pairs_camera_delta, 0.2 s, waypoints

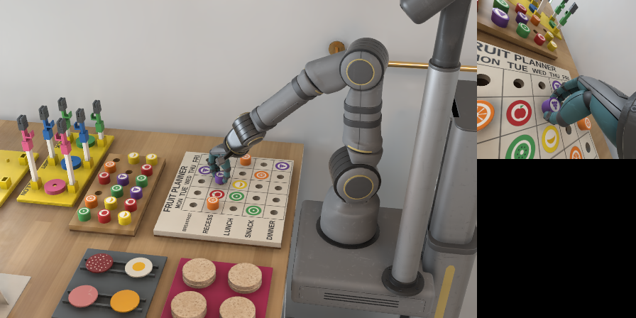R -45 43 1618, 1 83 56, -58 -45 68, 23, tips 13 22 104, 20 58 105, 6 57 105. Base. Camera 984, -1 -83 -56

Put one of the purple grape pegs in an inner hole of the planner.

position x=+0 y=+6 z=+4 grip=-15 thumb thumb_x=+1 thumb_y=+8 thumb_z=-2 index index_x=+0 index_y=-4 index_z=-1 middle middle_x=+0 middle_y=-4 middle_z=-2 | base forward=+0 left=+0 turn_left=+0.0
